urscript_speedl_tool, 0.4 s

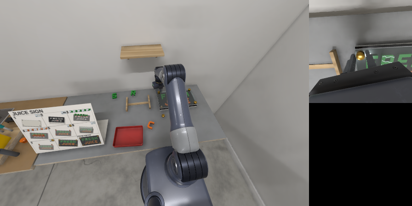R 41 693 668, 1 100 0, 93 -1 36, 32. Base. Head -8 52. Camera 749, 0 79 61, 100 0 0

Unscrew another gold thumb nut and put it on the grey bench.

speedl(in_tool([0.000, 0.000, 0.000, 0.01, 0.00, -0.25]), a=5)
rq_move(214)
set_base([0.000, 0.000, 0.000])
set_head([0.00, 0.00])
